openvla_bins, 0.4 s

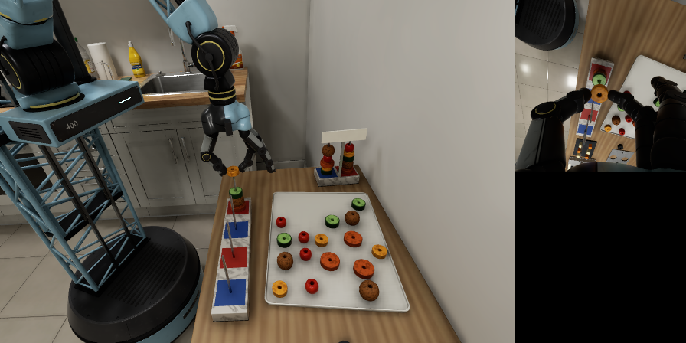R -64 -14 697, 7 82 56, 98 -17 13, 28, tips 0 -28 175, 30 95 176, 0 23 178, -30 95 176. Camera 546, -7 -83 -56

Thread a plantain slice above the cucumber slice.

130 157 147 128 128 128 22 128 128 128 128 128 128 128 128 128 128 128 128
